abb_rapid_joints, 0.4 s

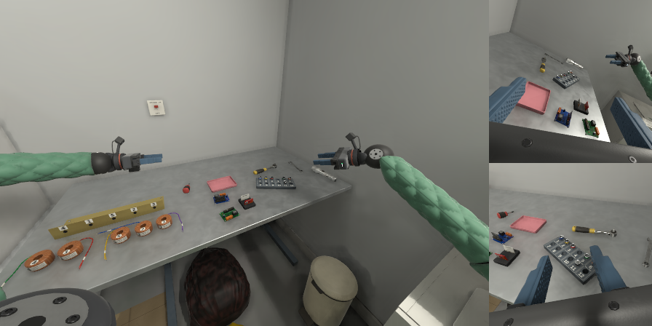R joints 65 27 -51 92 96 -50 140, 895 68 226, 24 91 -33, 97 -18 18, 50. L joints 55 117 -72 113 24 42 -100, 544 678 243, 79 -61 -7, -58 -78 24, 110. Torso joints 587. Camera 141 48 528, 80 42 -43, 47 -88 0
T_ROB_R: MoveAbsJ [65.3,27.3,-51.5,91.9,96.3,-50.0,140.3], vmax, fine, tool0;
T_ROB_R: g_MoveTo 50.1;
T_ROB_L: MoveAbsJ [55.0,117.0,-72.4,113.1,24.4,42.3,-100.2], vmax, fine, tool0;
T_ROB_L: g_MoveTo 110.0;
Set_torso [586.7];

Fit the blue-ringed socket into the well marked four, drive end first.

T_ROB_R: MoveAbsJ [68.2,19.3,-56.8,85.8,90.3,-51.1,146.8], vmax, fine, tool0;
T_ROB_R: g_MoveTo 34.1;
T_ROB_L: MoveAbsJ [55.0,117.1,-72.3,113.2,24.4,42.3,-100.2], vmax, fine, tool0;
